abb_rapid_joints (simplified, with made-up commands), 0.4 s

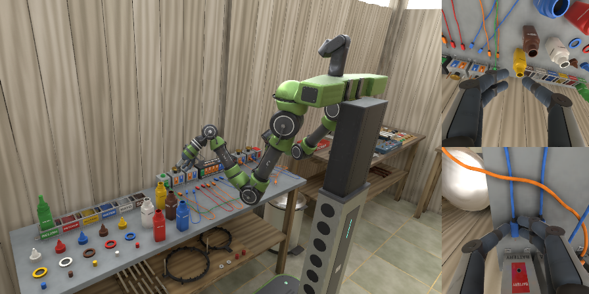R joints 14 27 66 -34 -77 -104, 642 -407 18, 8 5 -100, -9 99 5, 11, tips 0 -16 146, 12 12 147, -12 12 147. L joints 24 11 131 -36 -104 -115, 481 460 271, 43 12 -90, -20 98 3, 22, tips 0 20 145, 12 -19 147, -12 -19 147. Torso joints 698. Base. Camera -559 1152 902, 69 -62 -38, -65 -76 5
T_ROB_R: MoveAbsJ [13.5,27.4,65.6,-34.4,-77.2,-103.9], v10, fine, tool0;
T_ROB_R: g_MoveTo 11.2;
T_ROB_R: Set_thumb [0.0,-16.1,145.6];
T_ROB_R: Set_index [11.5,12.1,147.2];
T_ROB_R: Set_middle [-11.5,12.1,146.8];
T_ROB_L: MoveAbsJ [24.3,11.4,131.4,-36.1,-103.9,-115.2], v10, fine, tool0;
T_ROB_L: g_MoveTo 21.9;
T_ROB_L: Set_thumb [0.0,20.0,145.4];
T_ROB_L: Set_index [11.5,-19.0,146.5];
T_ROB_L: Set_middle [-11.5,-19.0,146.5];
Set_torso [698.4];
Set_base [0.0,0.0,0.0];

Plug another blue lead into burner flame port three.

T_ROB_R: MoveAbsJ [13.5,27.3,65.3,-34.1,-77.1,-103.9], v10, fine, tool0;
T_ROB_R: g_MoveTo 0.0;
T_ROB_R: Set_thumb [0.0,10.0,131.4];
T_ROB_R: Set_index [11.5,-8.2,136.9];
T_ROB_R: Set_middle [-11.5,-8.2,136.6];
T_ROB_L: MoveAbsJ [24.3,11.5,131.4,-36.2,-104.0,-115.3], v10, fine, tool0;
T_ROB_L: g_MoveTo 22.2;
T_ROB_L: Set_thumb [0.0,20.3,145.5];
T_ROB_L: Set_index [11.5,-19.3,146.6];
T_ROB_L: Set_middle [-11.5,-19.3,146.6];
Set_base [0.2,0.0,0.0];
